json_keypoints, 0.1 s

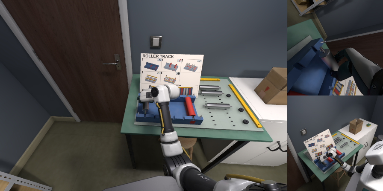R 566 -137 97, 53 -10 -84, 26 96 5, 29, tips 15 25 124, 24 69 125, 7 70 125, -11 43 56, -22 42 51. Base. Camera 71 -19 653, 69 -14 -71, -20 -98 0
{"arm": {"points": [503.1, -124.6, 198.7, 559.7, -160.5, 96.2, 572.5, -113.2, 98.4], "thumb": [14.9, 25.4, 124.1], "index": [24.0, 68.9, 125.4], "middle": [6.8, 70.0, 125.1], "ring": [-10.6, 42.6, 55.8], "little": [-22.1, 41.6, 51.1]}, "base": [0.0, 0.0, 0.000]}

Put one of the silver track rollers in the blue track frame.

{"arm": {"points": [503.1, -125.2, 189.3, 561.2, -153.8, 86.8, 570.3, -120.9, 88.5], "thumb": [16.9, 52.9, 114.6], "index": [22.2, 54.4, 121.3], "middle": [6.0, 55.0, 119.2], "ring": [-10.3, 42.6, 55.7], "little": [-21.6, 41.4, 51.4]}}
